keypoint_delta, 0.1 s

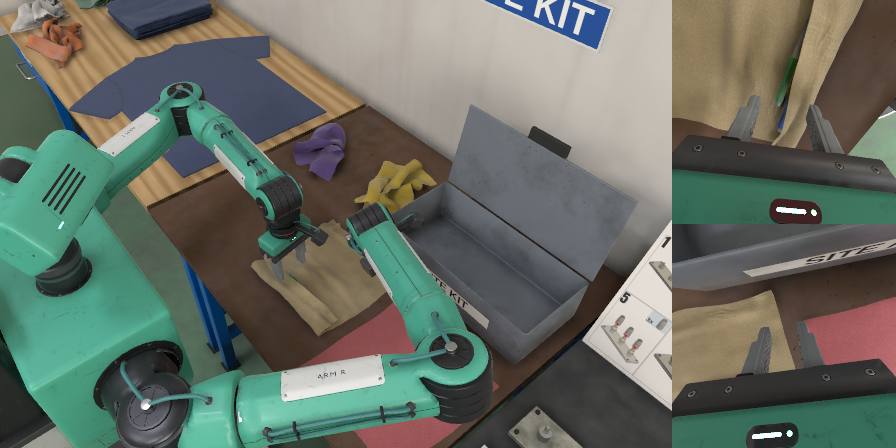R 99 958 775, 24 95 18, 61 0 -79, 30. L -120 953 806, 2 100 1, -68 2 -73, 55. Base. Camera 1012, -1 71 70, 100 2 0

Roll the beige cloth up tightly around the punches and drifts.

R497501503502500501502500501 L503500511511501497499498507 B500500500
